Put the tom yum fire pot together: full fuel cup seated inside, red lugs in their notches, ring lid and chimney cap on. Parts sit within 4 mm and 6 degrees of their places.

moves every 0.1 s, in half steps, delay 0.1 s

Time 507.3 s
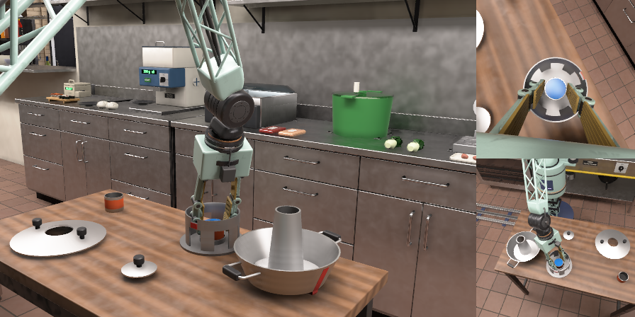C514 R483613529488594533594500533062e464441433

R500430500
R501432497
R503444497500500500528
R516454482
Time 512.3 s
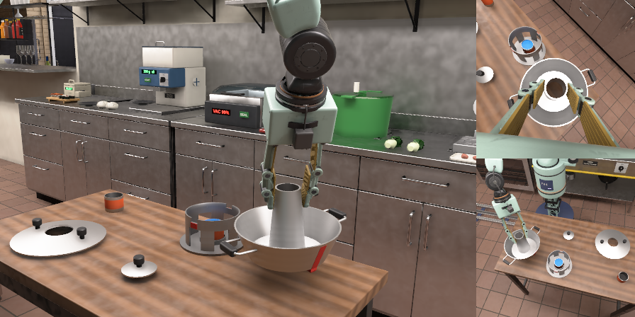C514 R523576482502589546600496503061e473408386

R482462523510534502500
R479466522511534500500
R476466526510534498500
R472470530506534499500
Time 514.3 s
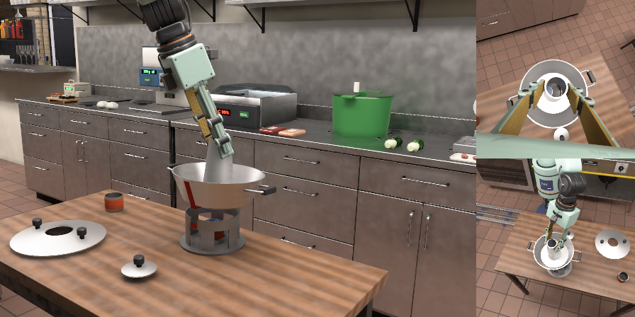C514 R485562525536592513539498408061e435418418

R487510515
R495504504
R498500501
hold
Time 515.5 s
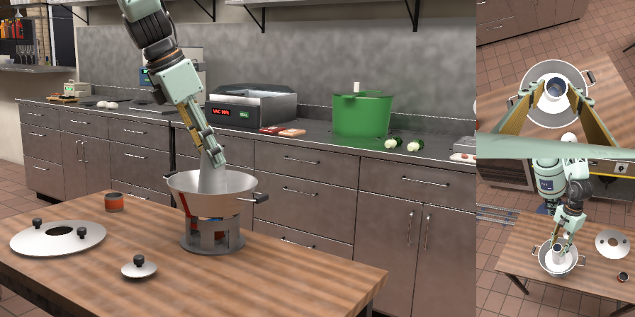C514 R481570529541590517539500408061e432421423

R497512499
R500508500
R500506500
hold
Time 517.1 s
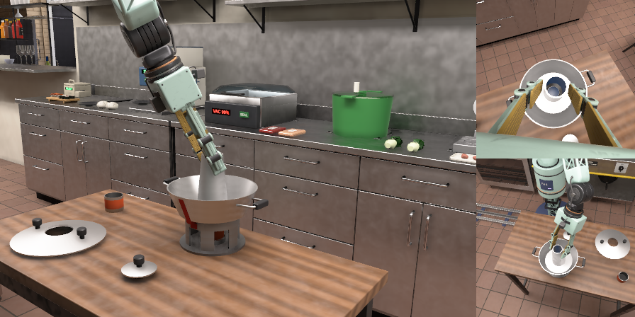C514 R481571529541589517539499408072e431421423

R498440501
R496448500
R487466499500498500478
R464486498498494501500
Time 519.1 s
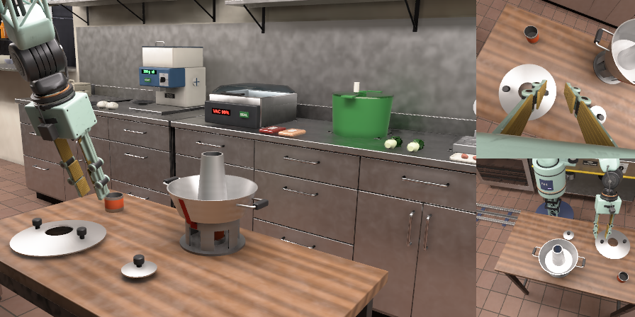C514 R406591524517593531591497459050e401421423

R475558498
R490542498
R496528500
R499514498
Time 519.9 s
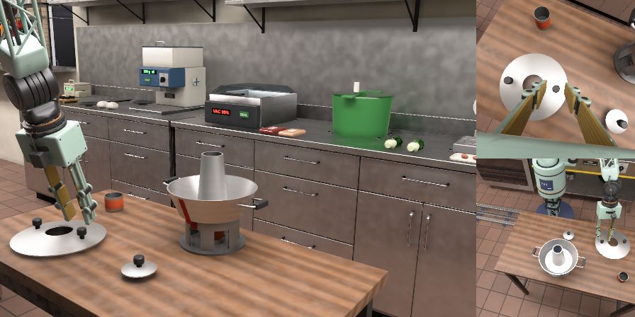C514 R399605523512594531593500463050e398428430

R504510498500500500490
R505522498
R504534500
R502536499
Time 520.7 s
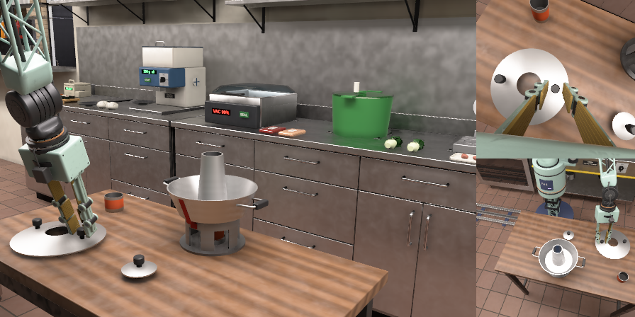C514 R400614523512594531593500463040e398434436

hold
R500500500500500500467
hold
hold
hold
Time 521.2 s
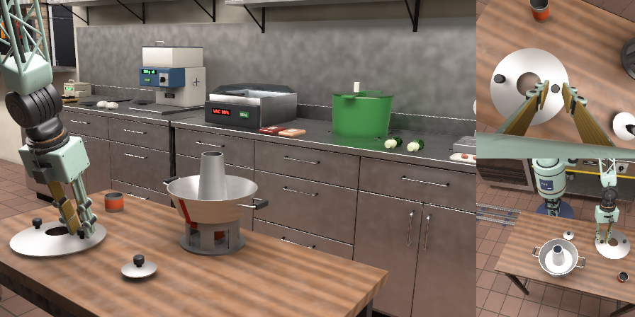C514 R400614523512594531593500463032e398434436

hold
hold
hold
hold
R500486500
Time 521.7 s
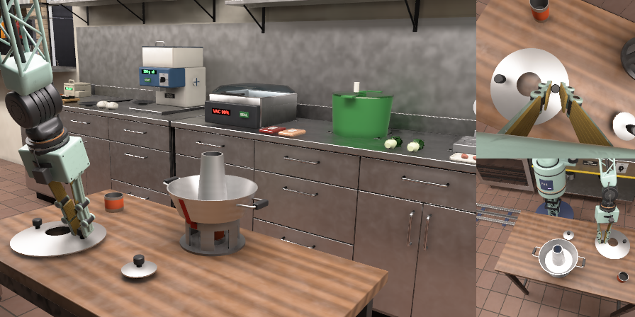C514 R400614523512594532593500463023e398434436

R500468500
R502436499
R506412499500502500500
R516398497498504501500
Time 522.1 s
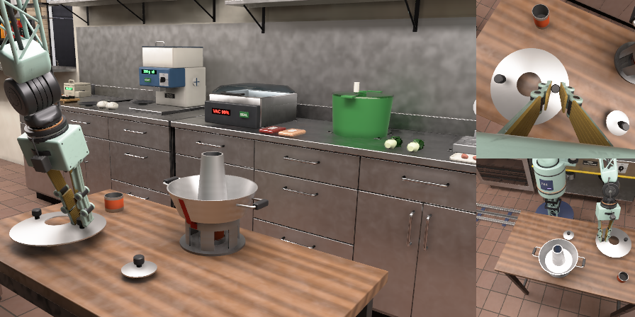C514 R401602523513594532593499463023e399426429

R525396498498504501500
R537396499501506502500
R548400499501508502500
R560406498500508500500
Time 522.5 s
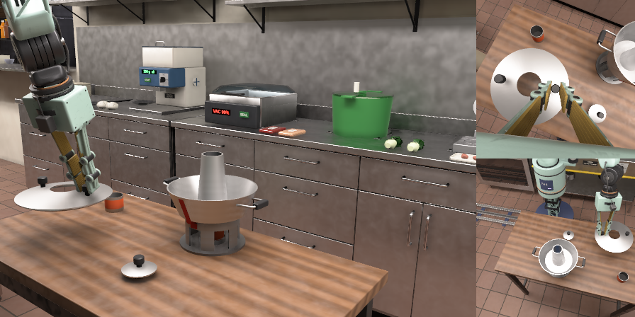C514 R407583522513594531592500460023e403417419

R569414498499508498500
R575420498502508499500
R583426496502508499500
R590434496499508498500
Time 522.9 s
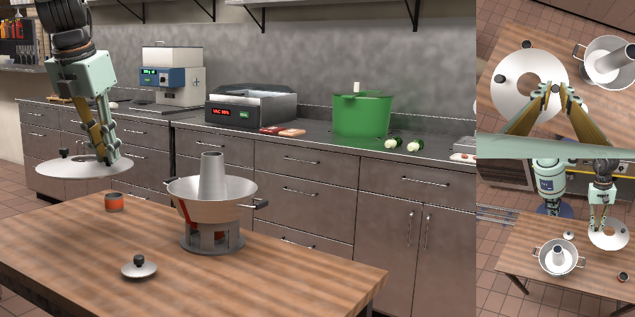C514 R422564522515594530589501455023e411409408

R594440496499510498500
R597446497501510497500
R601452495501508497500
R602460495501508497500
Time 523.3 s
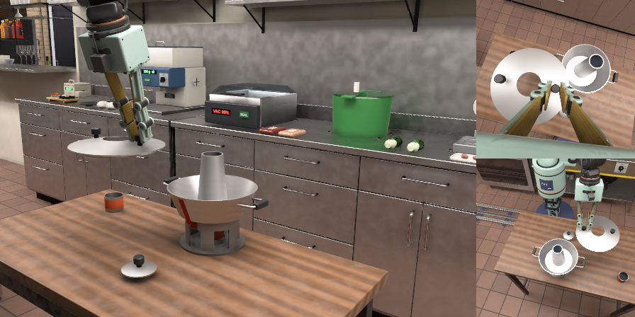C514 R442552520516594529587500450023e420404401

R607464495501508497500
R609472494501508497500
R609478494501510497500
R609486496501508497500
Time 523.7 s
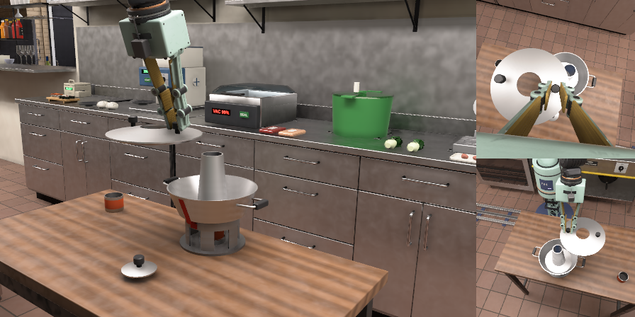C514 R468545519518594528583501445023e432403397

R609494494501506497500
R604506494501506497500
R594516496
R571526497
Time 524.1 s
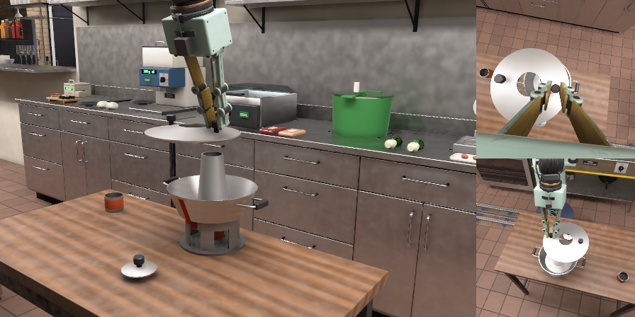C514 R490545518519594527581500442023e442405399

R547534497501502497500
R525530498
R509522500
R500514500
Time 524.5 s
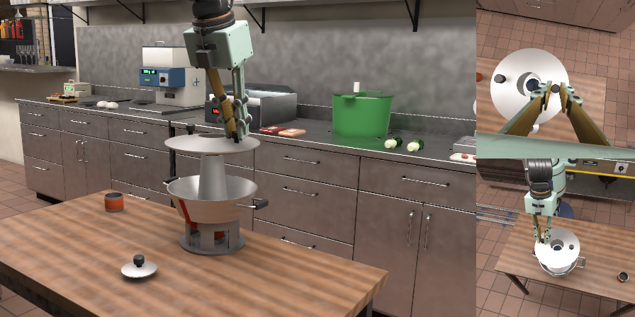C514 R497551517520594527581500441023e446408401

hold
hold
hold
hold
R500510500
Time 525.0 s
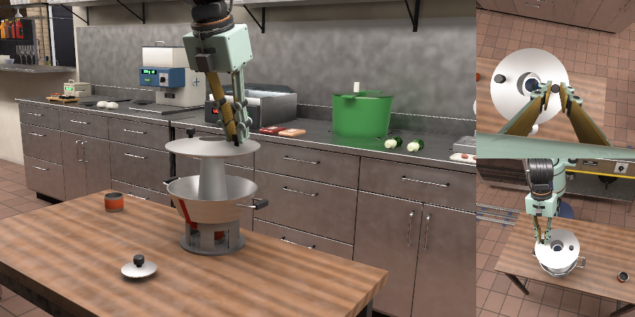C514 R497552517520594527581499441023e446408402

R500524500
R499546498503500501500
R498558496
R499564498
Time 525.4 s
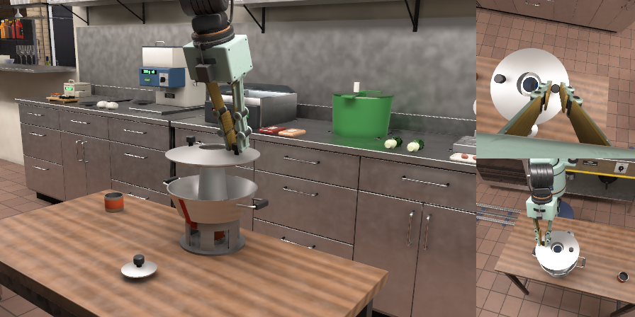C514 R497559517520594527581500441023e447410404

R498566501
R500558500
R499544498501500502500
R499532498
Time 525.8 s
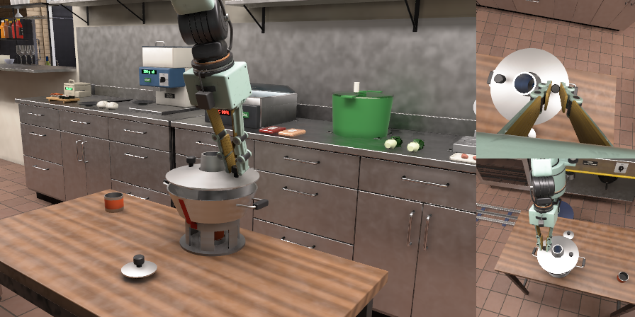C514 R497573517520594528581500441023e449415411

R499524498
R500520500
R500516500
R500508500
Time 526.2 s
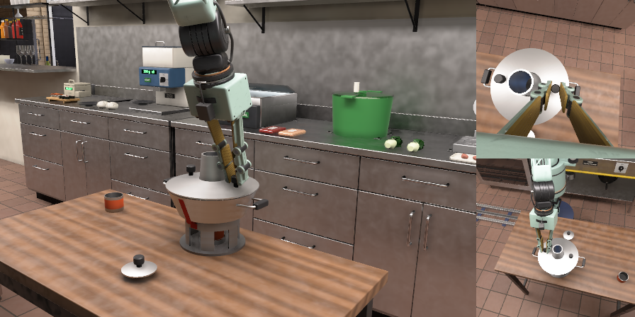C514 R497578517520594528581501441023e450417413

hold
hold
R500502500500500500510
R500502500500500500508
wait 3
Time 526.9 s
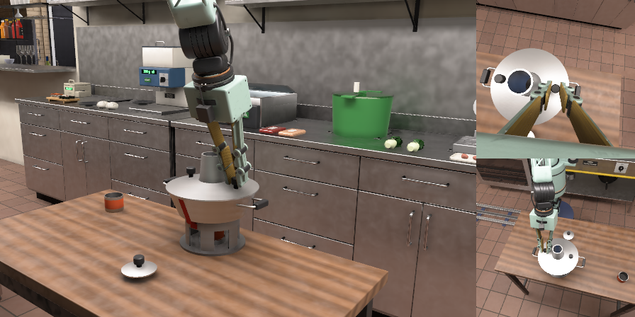C514 R497578517520594528581501441023e450417413

hold
hold
hold
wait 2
R500486500
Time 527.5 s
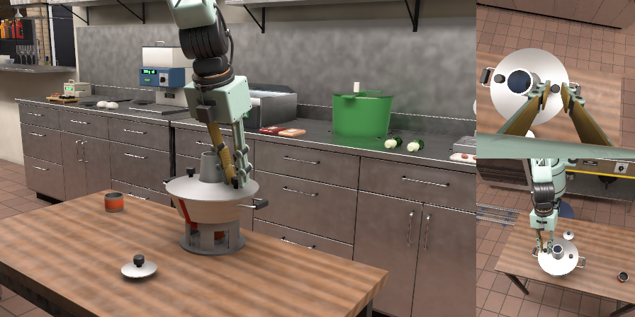C514 R497579517520594528581501441031e450418414

R500468500
R500444500
R500430500
R497432499
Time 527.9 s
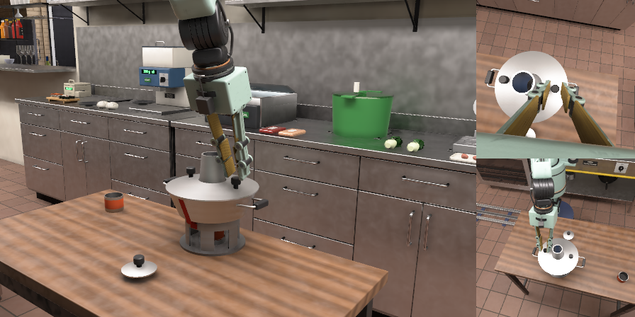C514 R497572517520594528581501441031e449415410

R497444497
R486466493498502501500
R468482481498504501519
R442498467500506500500
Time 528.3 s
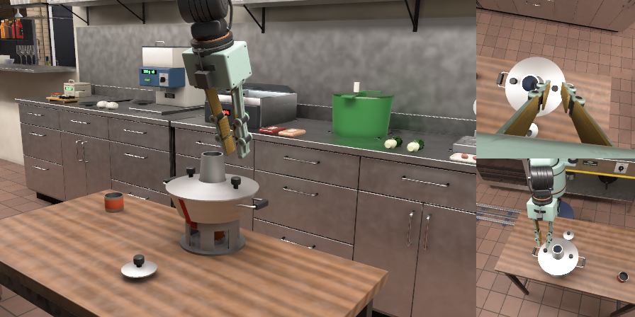C514 R495560516520594528581501441031e446410404

R425510452500506500500
R414522444498508501500
R413532446496508502500
R414540448496508502500
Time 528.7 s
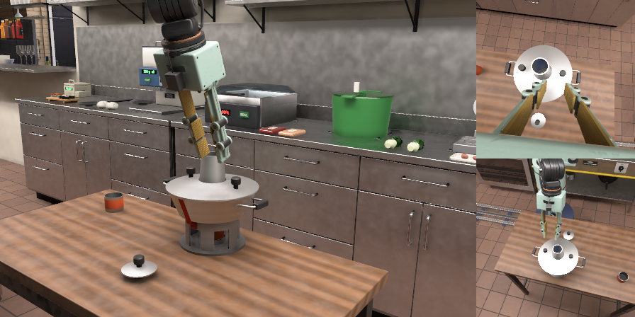C514 R478563506521594527577501436050e436404398

R416546447496508502500
R419552450497508503500
R425558452497508503500
R433564457495508504500
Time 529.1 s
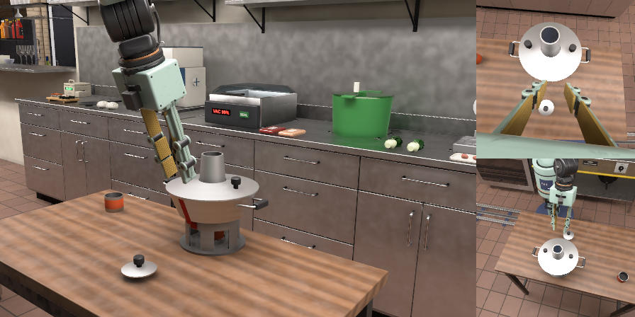C514 R462571496523594525573501432050e429403398

R440566463497508503500
R451568469496506502500
R458570473496506502500
R467570479
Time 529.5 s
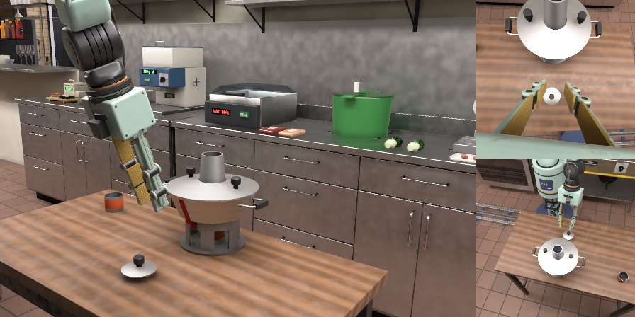C514 R448587487524594523569500428050e422408407

R475568483499502503500
R484562489
R490554493499500503500
R494540496
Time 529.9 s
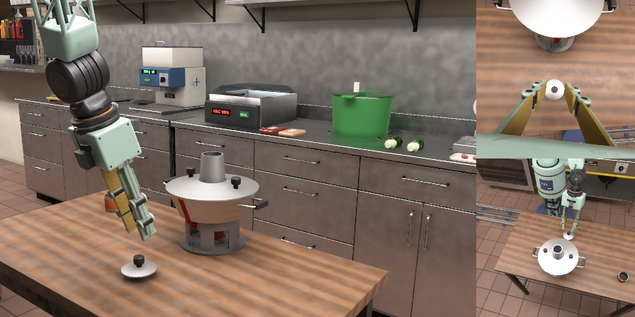C514 R444599485524595522568500427050e420413414

R498526496
R499512498
hold
hold
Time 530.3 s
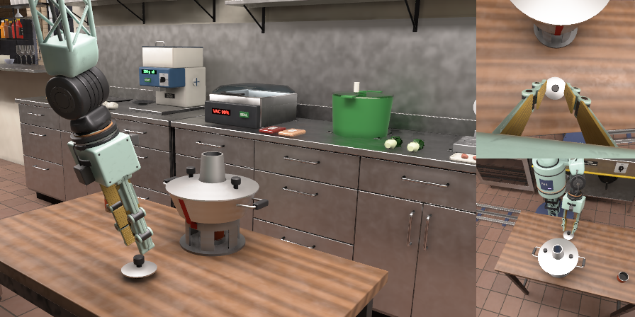C514 R443605484523595521568500427050e421417419

hold
hold
R502510499500500500490
R503522501
R501534502
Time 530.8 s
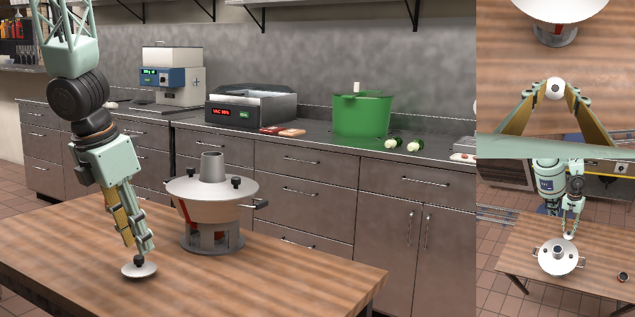C514 R443607484523595521568500427050e421417419

R501536502
R500530500
R500520500
R500508500
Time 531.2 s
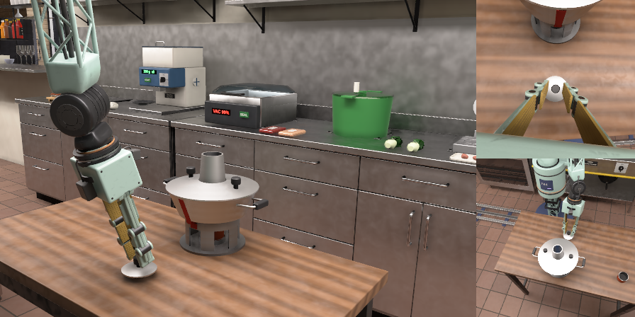C514 R444614484523595521568500427040e421422425

R500502500
hold
R500500500500500500468
hold
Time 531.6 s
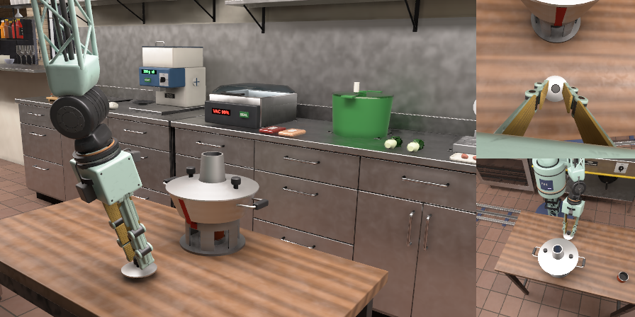C514 R444614484523595522568500427040e421423426

R500500500
hold
hold
hold
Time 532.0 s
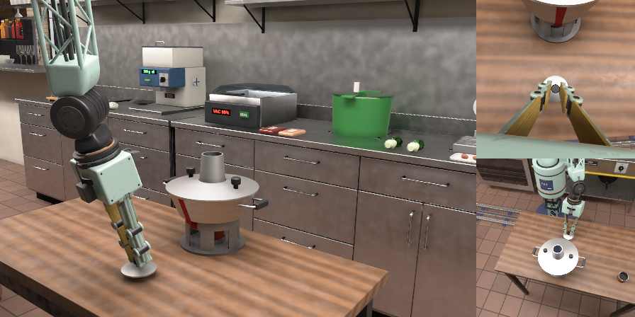C514 R444614484523595521568500427022e421423426

hold
hold
R500486500
R500472500
R499454498
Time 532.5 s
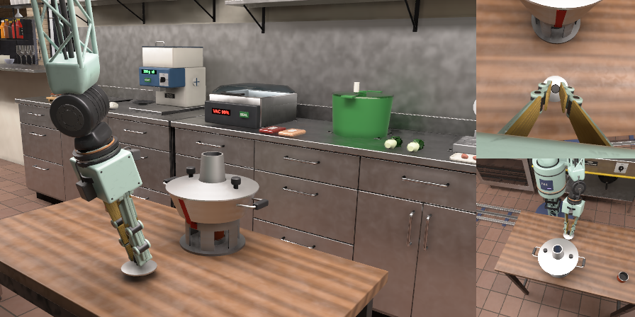C514 R444612484523595521568500427022e421422425

R501446502
R503440501
R504438505500498500500
R504438505500496500500
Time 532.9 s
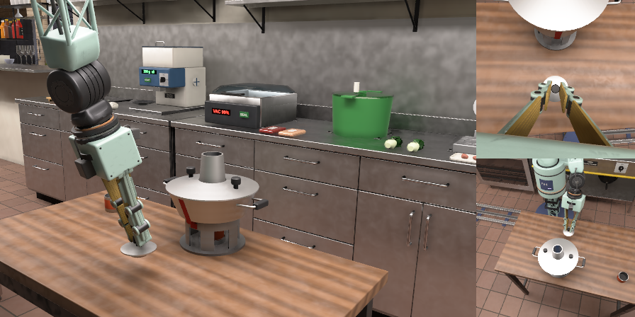C514 R444601485523595522568500427022e421415417

R507436506500494500500
R510432513500494500500
R514428516498494501500
R518426521497492499500
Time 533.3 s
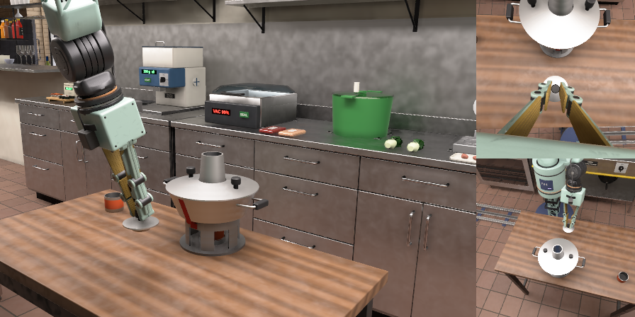C514 R446586487522595523571500430022e422407405

R523420527500492500500
R530416533500492500500
R535414541502490499500
R544420551502490499500
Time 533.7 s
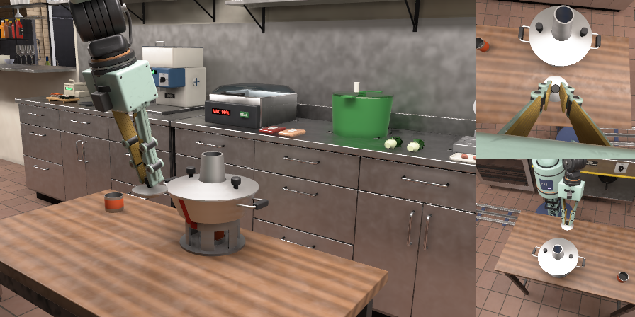C514 R451568493520595523576500434022e424401395

R549424557501490497500
R557432565501490497500
R561442569501490497500
R568454575502490499500
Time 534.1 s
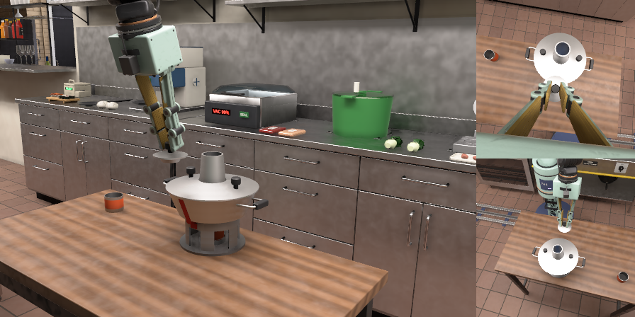C514 R461552505518595524580500440022e428400392

R569466579504492498500
R569482577505494496500
R561498569505494496500
R549514557
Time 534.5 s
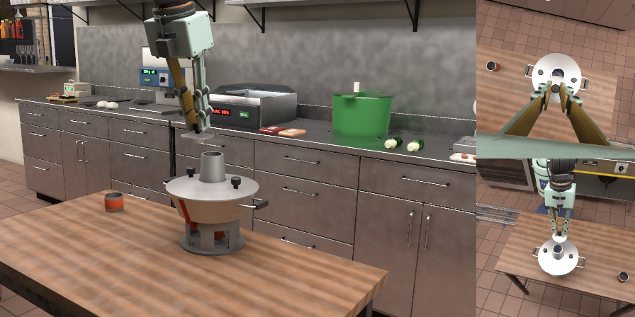C514 R475546521516596525584500445022e435405400

R535524541
R520528522
R510522509
R503514501
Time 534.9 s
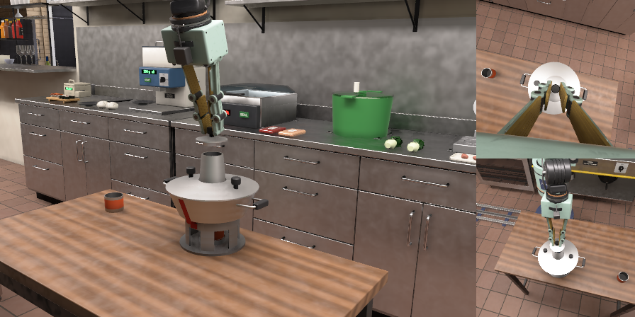C514 R482551529517595526584500446022e440411408

hold
hold
hold
hold
R500510500
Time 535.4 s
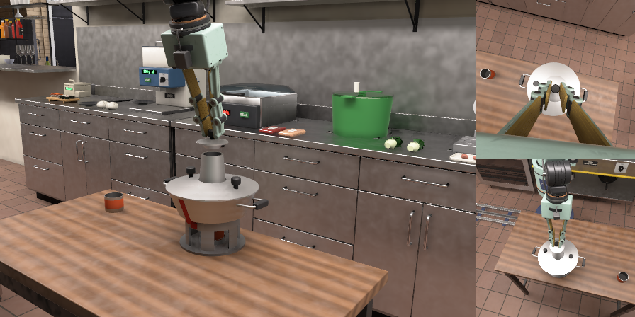C514 R482551529517595527584500446022e440411408

R500520500
R501528502
R500524500
R500520500
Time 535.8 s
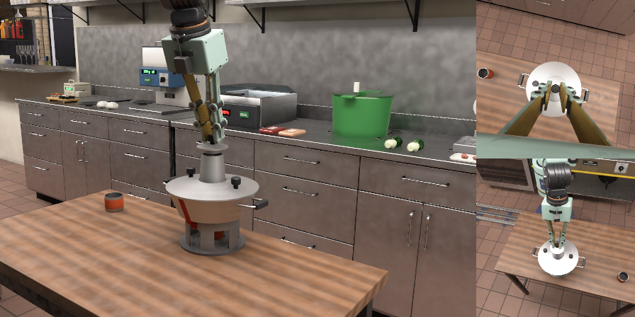C514 R482556529517595526584500446022e441413410

R500516500
R502510499
hold
hold
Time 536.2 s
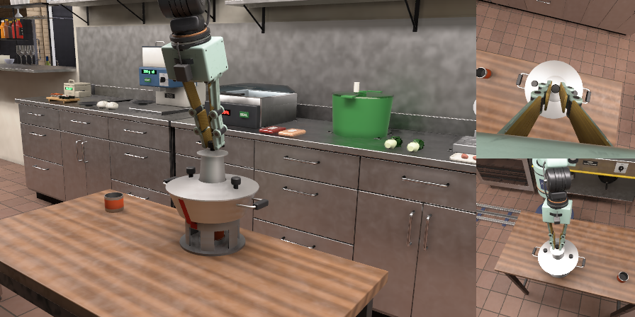C514 R482559529517595527584500446022e441414411

R499502498500500500514
hold
hold
hold
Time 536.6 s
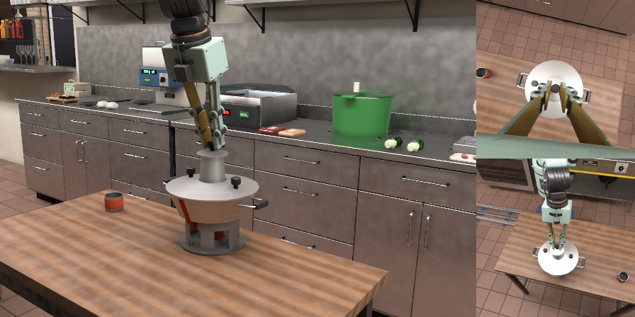C514 R482559529517595527584500446034e441413411

hold
hold
R501488502499500498540
R500476500499500498540
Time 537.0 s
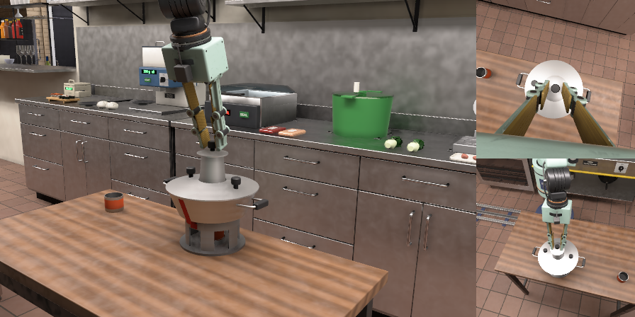C514 R482559529517595527584500446040e441413411

R499458498500500500540
R501446497500500500540
R498444490500500500536
R492452482
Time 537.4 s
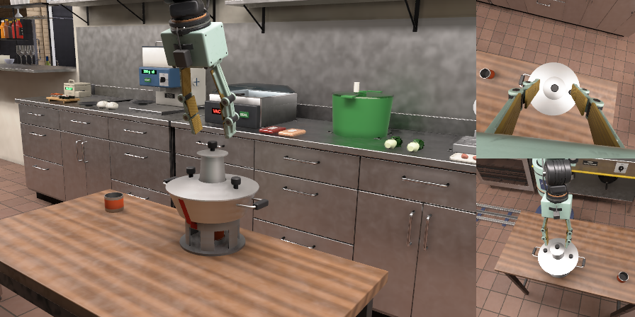C514 R482549528518595527584500446095e440411408

R491460469
R486464458
R483472446
R481482441
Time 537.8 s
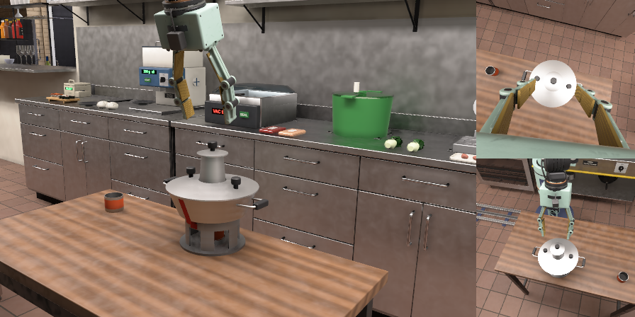C514 R479541521518595527584500446110e437405399

R481488443
R485494450
R489498465
R495500478
